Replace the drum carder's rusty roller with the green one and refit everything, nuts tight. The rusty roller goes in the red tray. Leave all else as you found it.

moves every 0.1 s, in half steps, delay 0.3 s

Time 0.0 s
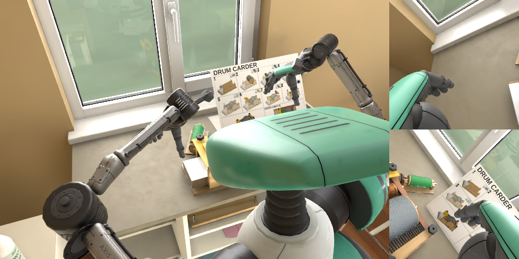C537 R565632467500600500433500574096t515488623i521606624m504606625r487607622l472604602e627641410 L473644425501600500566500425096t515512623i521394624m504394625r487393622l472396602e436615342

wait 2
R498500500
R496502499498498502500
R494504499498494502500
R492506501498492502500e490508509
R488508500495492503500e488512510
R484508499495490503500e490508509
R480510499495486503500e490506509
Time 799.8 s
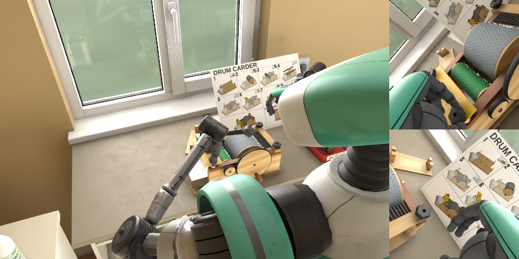C537 R567661485500600499429501571035t515522625i524572625m506573625r490540566l479539560e647618411 L507667434498600500504500400012t513472625i517436625m507456569r490460563l478460557e458651349

Lt498487498i503511497
Lt498487498
Lt496498500i503501500
Lt495501500i502498500
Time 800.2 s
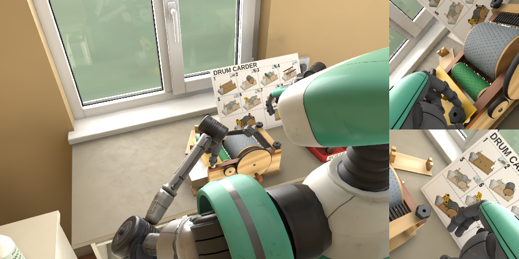C537 R567661485500600499429501571035t515522625i524572625m506573625r490540566l479539560e647618411 L507667434498600500504500400010t510472625i522437626m507456569r490460563l478460557e458651349

Lt496503500i503496500
Lt499503500i500496500
Lt504504500i496496500
Lt509503500i492497500
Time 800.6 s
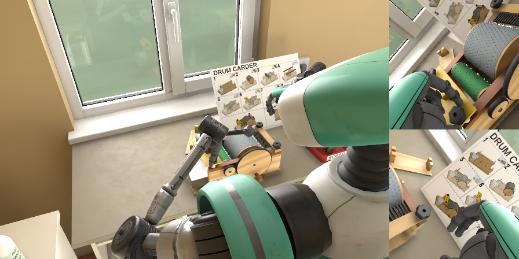C537 R567661485500600499429501571035t515522625i524572625m506573625r490540566l479539560e647618411 L507667434498600500504500400012t504473625i526435626m507456569r490460563l478460557e458651349

Lt510502500i491498500
Lt507499499i494501499
Lt503494499i497506499
Lt501489498i500511498
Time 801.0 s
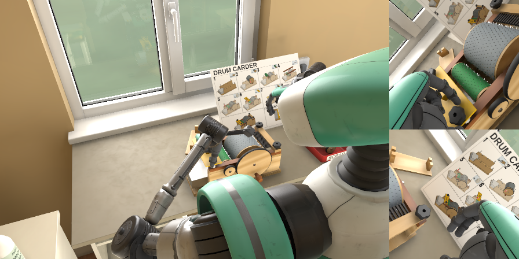C537 R567661485500600499429501571035t515522625i524572625m506573625r490540566l479539560e647618411 L507667434498600500504500400018t513477625i517431626m507456569r490460563l478460557e458651349

Lt501488498i501512498
Lt499489498
Lt498490498i502510498
hold
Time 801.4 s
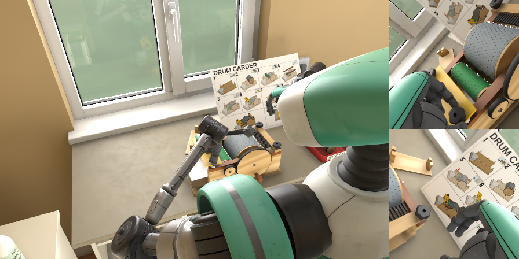C537 R567661485500600499429501571035t515522625i524572625m506573625r490540566l479539560e647618411 L507667434498600500504500400012t514473625i516435625m507456569r490460563l478460557e458651349

hold
Lt498489497i502511497
Li503511497
hold
Lt497489497
hold
Lt499493498i500506498
Lt498500499i501500499
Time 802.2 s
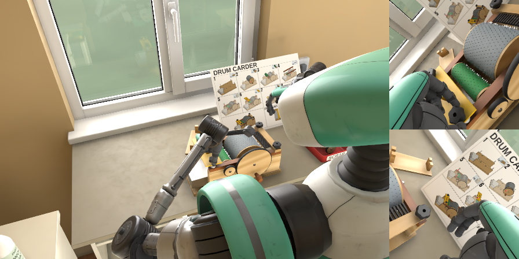C537 R567661485500600499429501571035t515522625i524572625m506573625r490540566l479539560e647618411 L507667434498600500504500400011t513472624i519436625m507456569r490460563l478460557e458651349

Lt497504500i502495500
Lt497504500i501495500
Lt500503500i499496500
Lt503502500i496498500
Lt504501500i495499500
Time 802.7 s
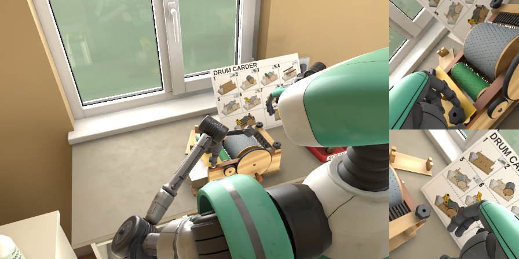C537 R567661485500600499429501571035t515522625i524572625m506573625r490540566l479539560e647618411 L507667434498600500504500400017t511476624i520432625m507456569r490460563l478460557e458651349

Lt499500500i501500500
Lt500499500i500500501m500500502r500500501
Lt502500500i499500500m499501505r500500502l501501503
Lt502500500
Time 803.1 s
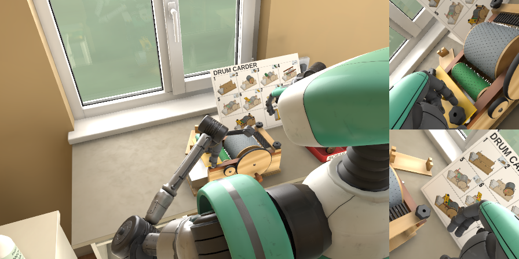C537 R567661485500600499429501571035t515522625i524572625m506573625r490540566l479539560e647618411 L507667434498600500504500400019t514477624i516430625m507456569r490460563l478460557e458651349

L500492500r500500502
L500480500
L500470500
L501470498
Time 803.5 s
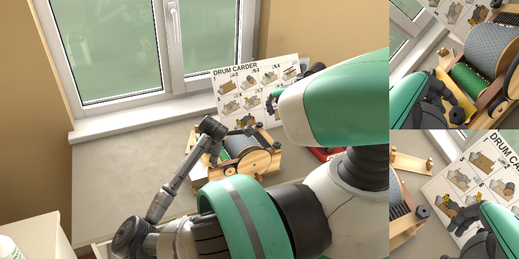C537 R567661485500600499429501571035t515522625i524572625m506573625r490540566l479539560e647618411 L507667434498600500504500400019t515477624i516430625m506457574r490460565l479461559e458651349

L501478498
hold
hold
L500500500
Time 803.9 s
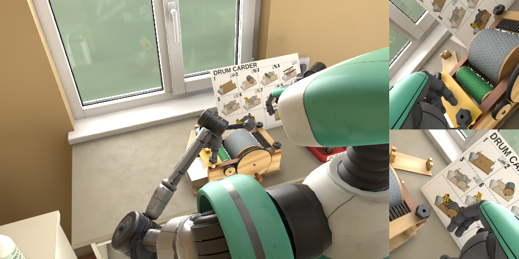C537 R567661485500600499429501571035t515522625i524572625m506573625r490540566l479539560e647618411 L507661434498600500504500400019t515477624i516430625m506457574r490460566l479461560e459650351

hold
Lt500501500i500498500
Lt500507502i500492502m500501508
Lt500519502i502481502m499489531
Lt501525500i506472499m498461546
Lt501525497i504479498m500446539
